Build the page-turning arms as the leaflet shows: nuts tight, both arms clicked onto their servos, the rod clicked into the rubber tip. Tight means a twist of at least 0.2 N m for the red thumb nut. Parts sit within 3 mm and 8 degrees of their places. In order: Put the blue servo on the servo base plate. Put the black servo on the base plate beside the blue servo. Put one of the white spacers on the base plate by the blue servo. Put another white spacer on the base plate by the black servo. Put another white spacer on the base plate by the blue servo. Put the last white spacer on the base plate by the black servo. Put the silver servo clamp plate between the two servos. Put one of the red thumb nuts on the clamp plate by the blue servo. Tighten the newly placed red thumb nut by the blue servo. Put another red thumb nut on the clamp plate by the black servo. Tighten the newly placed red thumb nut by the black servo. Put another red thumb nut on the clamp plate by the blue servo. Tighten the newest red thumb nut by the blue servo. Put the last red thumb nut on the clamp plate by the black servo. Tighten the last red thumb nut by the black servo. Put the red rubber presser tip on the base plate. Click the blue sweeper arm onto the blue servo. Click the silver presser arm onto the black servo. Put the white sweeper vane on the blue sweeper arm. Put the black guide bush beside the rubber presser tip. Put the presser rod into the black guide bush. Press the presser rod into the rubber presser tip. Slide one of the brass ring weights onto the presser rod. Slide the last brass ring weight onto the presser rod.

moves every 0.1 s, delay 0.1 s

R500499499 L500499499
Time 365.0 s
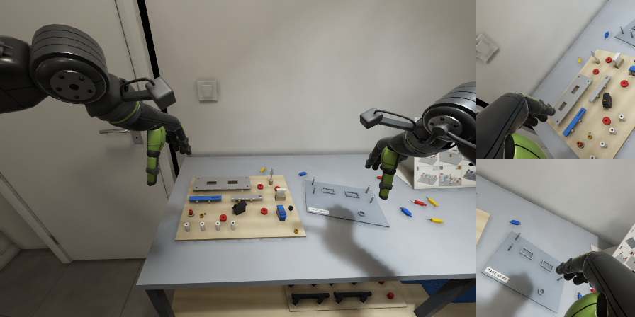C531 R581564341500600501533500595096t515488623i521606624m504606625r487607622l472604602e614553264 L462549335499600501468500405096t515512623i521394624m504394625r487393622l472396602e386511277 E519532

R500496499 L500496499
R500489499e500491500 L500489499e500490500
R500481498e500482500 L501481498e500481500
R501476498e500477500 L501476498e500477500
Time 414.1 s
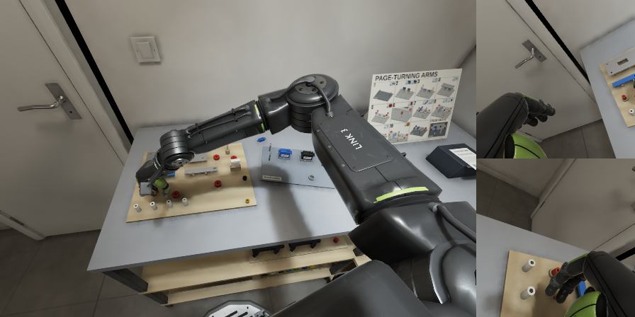C545 R439615335500600501405500531024t515527625i524566625m506566625r490540567l479539560e537543336 L400545286500600500540500408096t515512623i521394624m504394625r487393622l472396602e386506193 E477546

B512540500
B509531500
B506520500
B502509500
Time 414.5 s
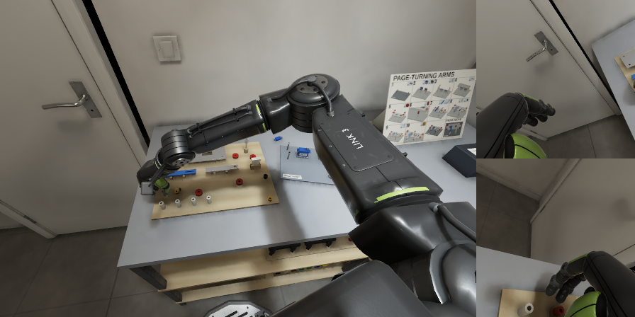C545 R440615335500600501405500531024t515527625i524566625m506566625r490540567l479539560e537542336 L401545286500600500539500408096t515512623i521394624m504394625r487393622l472396602e386505193 E477546

hold
hold
hold
hold
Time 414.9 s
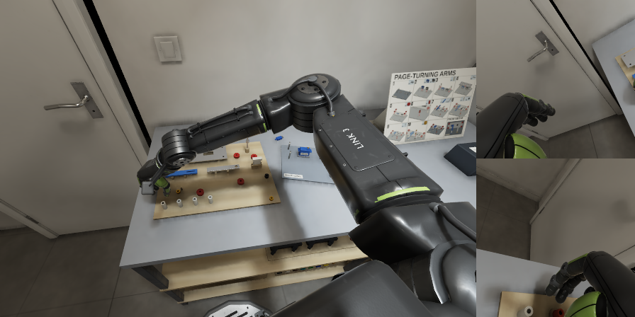C545 R439614335499600501405499531024t515527625i524566625m506566625r490540567l479539560e534542336 L401544286499600500539500408096t515512623i521394624m504394625r487393622l472396602e382505193 E477546

hold
hold
hold
hold
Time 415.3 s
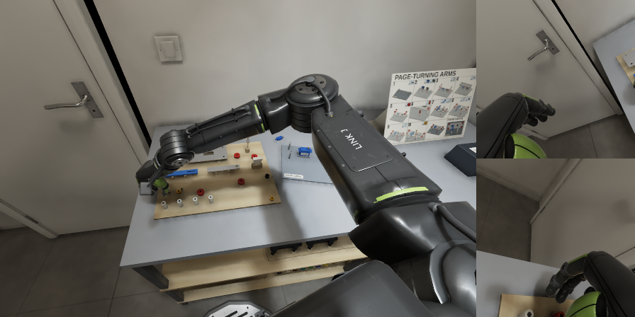C545 R439615335500600501405500531024t515527625i524566625m506566625r490540567l479539560e534543336 L400545286500600500540500408096t515512623i521394624m504394625r487393622l472396602e383506193 E477546

hold
R502513496
R503526493499501500500
R503520494
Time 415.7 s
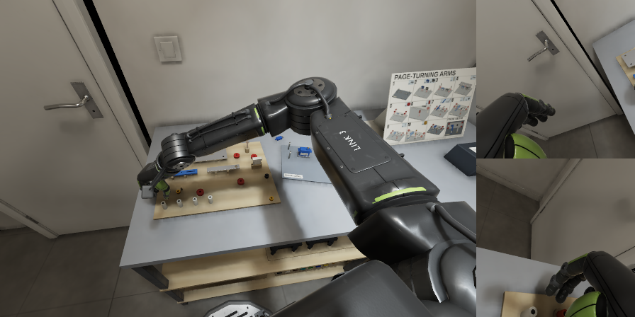C545 R439619334500600501405500531024t515527625i524566625m506566625r490540567l479539560e534544336 L400544286499600500539500408096t515512623i521394624m504394625r487393622l472396602e382506193 E477546

hold
hold
hold
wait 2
R499507500
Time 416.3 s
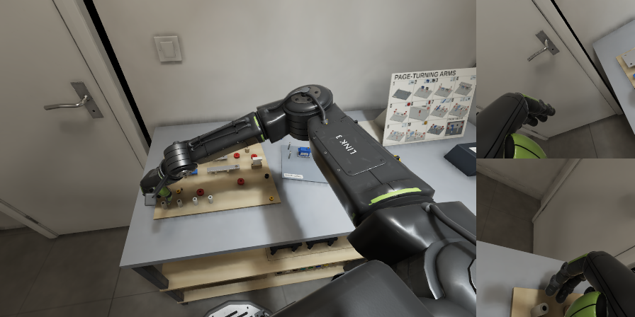C545 R439622333500600500405500531024t515527625i524566625m506566625r490540567l479539560e533548336 L400544286499600500540500408096t515512623i521394624m504394625r487393622l472396602e382506193 E477546

R498514500
R499515500
R500510500
R501505499
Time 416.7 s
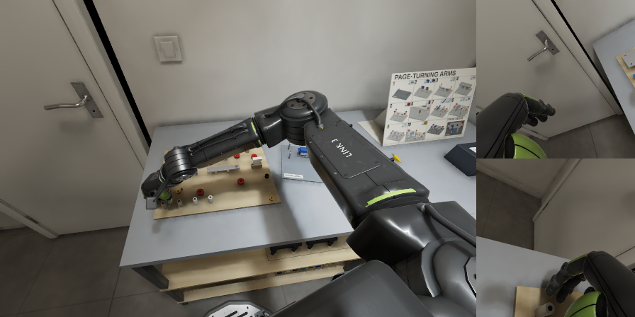C545 R438627333500600500405500532024t515527625i524566625m506566625r490540567l479539560e532551335 L400544286499600500540500408096t515512623i521394624m504394625r487393622l472396602e383506193 E477546

hold
hold
hold
Rt500506500i500496501m500496501
hold
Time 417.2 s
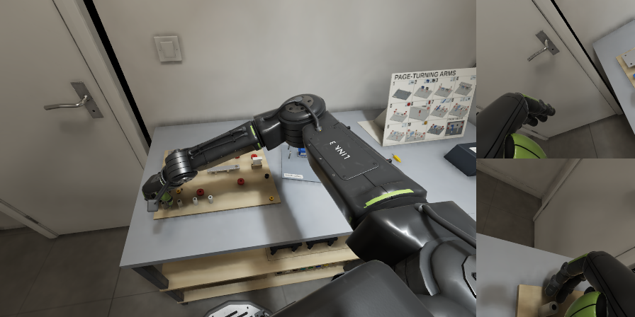C545 R438628333500600500405500531024t515527625i524566625m506566625r490540567l479539560e532552335 L400544286499600500540500408096t515512623i521394624m504394625r487393622l472396602e382506193 E477546

Rt500506500i500495500m500495500
Rt500506500i500493500m500494500
Rt500505500i500493500m500494500
Rt500505500i499493500m500495500
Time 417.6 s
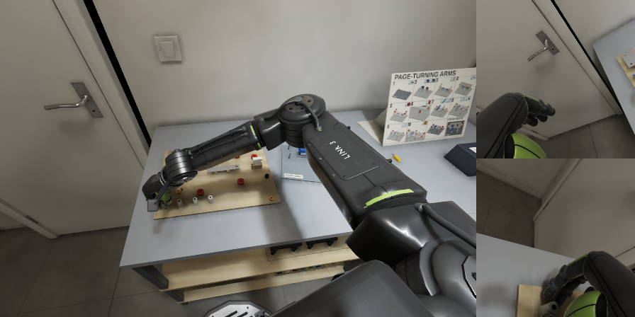C545 R438628333500600500405500531012t515534625i524561626m506561625r490540567l479539560e532552335 L400544286499600500540500408096t515512623i521394624m504394625r487393622l472396602e382506193 E477546

Rt500502499i499493499m500494499
Rt500504499i499497499m500498499r500500499l500500499
Rt500508497i499497498m500498498r500500497l500500497
Rl501500497
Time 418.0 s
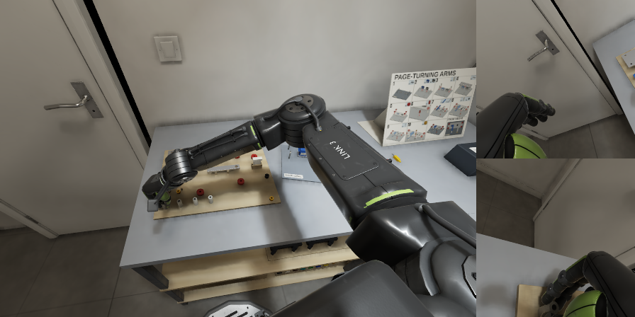C545 R438628333500600500405500531006t515534625i524555626m506556626r490540566l479539560e532552335 L400544286499600500540500408096t515512623i521394624m504394625r487393622l472396602e382506193 E477546

Rr500500497
Rm500497499r500500497l501501497
hold
hold
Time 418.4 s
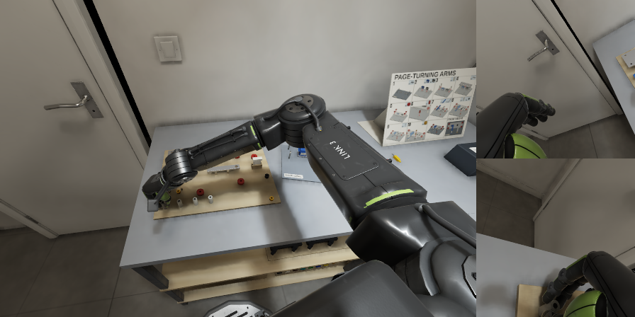C545 R438628333500600500405500531005t515537624i524556625m506558625r490540563l479539557e532552335 L400544286499600500540500408096t515512623i521394624m504394625r487393622l472396602e382506193 E477546

R501496500r500501498l500501498
R501492500
R501479499e501484501
R502467499e503476501 Le499501500
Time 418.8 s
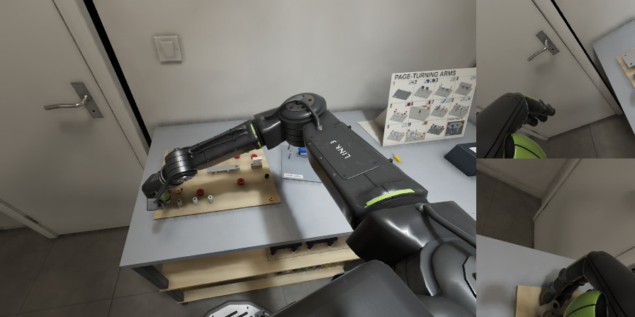C545 R438627333500600500405500532005t515537624i524556625m506558625r490541560l479541554e532551335 L400544286499600500540500408096t515512623i521394624m504394625r487393622l472396602e383506193 E477546

R506465503e508477501
R512471507500501500500e513480501
R522479513500506500500
R532487518500509500500
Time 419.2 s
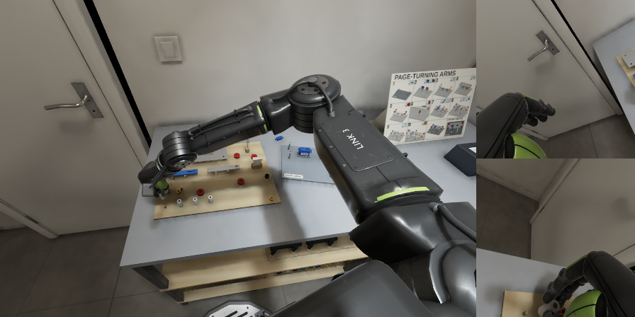C545 R441614335500600500405500532005t515537624i524556625m506558625r490541560l479541554e536542336 L400545286499600500540500408096t515512623i521394624m504394625r487393622l472396602e382506193 E477546

R537494522500510500500
R539498523500511500500
R540499523500511500500
R539499523500511500500e532496496
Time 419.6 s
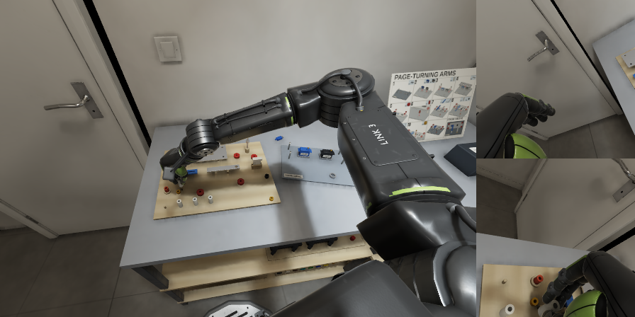C545 R455611344499600500411499546005t515537624i524556625m506558625r490541560l479541554e550540337 L400545286499600500539500408096t515512623i521394624m504394625r487393622l472396602e382506193 E477546

R540499524499511500500
R541499524500511500500
R543499526500511500500
R544500526500511499500
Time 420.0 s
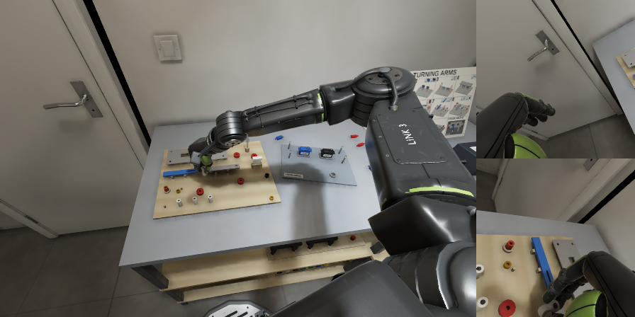C545 R472610355499600500420499560005t515537624i524556625m506558625r490541560l479541554e565539334 L400544286499600500539500408096t515512623i521394624m504394625r487393622l472396602e382506193 E477546

R545499527500511499500t502506498r500501499e529499490
R545499527500510500500e530499488
R544499527500510500500e526499488
R544500526500511500500
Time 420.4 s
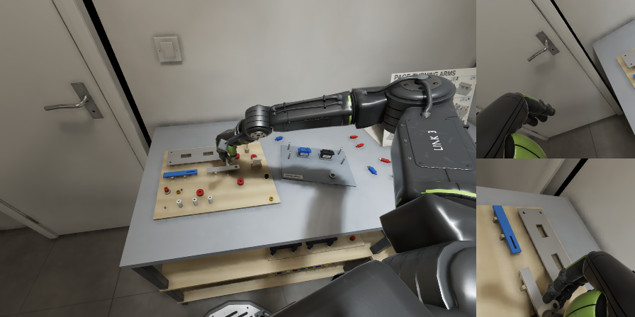C545 R491611367499600500431499573005t516536624i524556625m506557625r490542559l479541553e579540330 L400545286499600500540500408096t515512623i521394624m504394625r487393622l472396602e382506193 E477546

R544498527501511500500t500505499i500498500
R545499526500511499500r500500501l500500501
R544499526500511499500i500497499
R542499526500511500500e513500491
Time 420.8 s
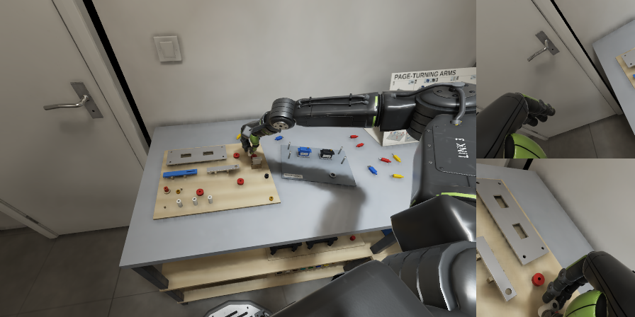C545 R511610379499600500444500583005t516536624i524557626m506557625r490542559l479541554e590541324 L400544286499600500539500408096t515512623i521394624m504394625r487393622l472396602e382506193 E477546

R541499524500511500500e511499492
R539498523501511500500e510502493
R538498523501511500500e508502494
R538499523501511500500e505500496
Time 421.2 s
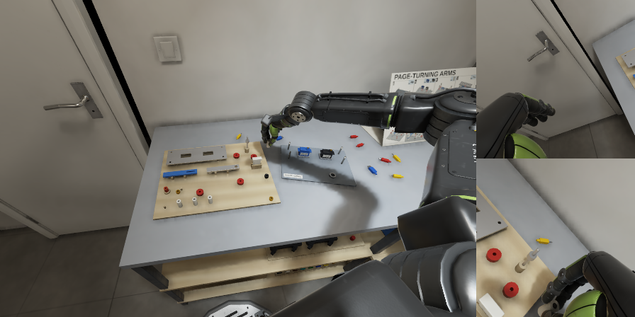C545 R531611391499600500461499592005t516536625i525556626m506557625r490542560l478541554e596542320 L400545286499600500540500408096t515512623i521394624m504394625r487393622l472396602e382506193 E477546

R539499523500511499500e504503497
R539499523500510499500e503502497
R532506519500508500500
R522511513501506500500
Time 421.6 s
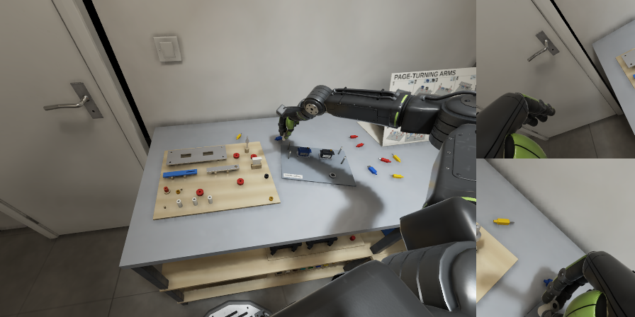C545 R546611400499600500474500597005t516536625i525556626m506557625r490542560l478541554e597542319 L400544286499600500540500408096t515512623i521394624m504394625r487393622l472396602e382506193 E477546

R511511506t500506498
R503509501
R500504499r499500499l500500499
hold
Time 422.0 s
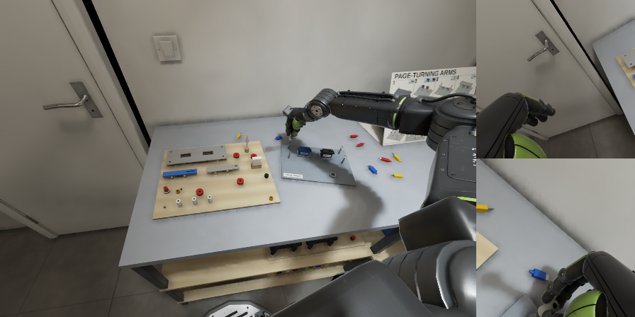C545 R552615404499600500479499598005t515536624i525556626m506557625r490542560l478541554e596544319 L400544286499600500540500408096t515512623i521394624m504394625r487393622l472396602e382506193 E477546

hold
hold
R499499499
R499500498501501500500
R500501498503501500500
